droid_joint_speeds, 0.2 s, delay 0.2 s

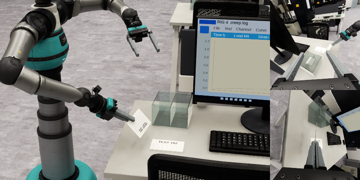R joints 43 83 -80 117 -142 8 -28, 410 -230 109, 66 47 -59, 71 -13 69, 1. L joints 77 67 -83 126 -100 24 -3, 429 45 287, 48 -77 -43, -87 -49 -9, 80. Torso joints 233. Camera 728 -1702 927, -18 89 -42, 98 19 -2

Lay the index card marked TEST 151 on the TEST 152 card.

[0.58, -0.32, -0.11, -0.06, 0.27, 0.96, 0.93, 1.00, 0.01, 0.00, 0.01, 0.00, 0.01, 0.01, 0.00, 0.00, -0.005]
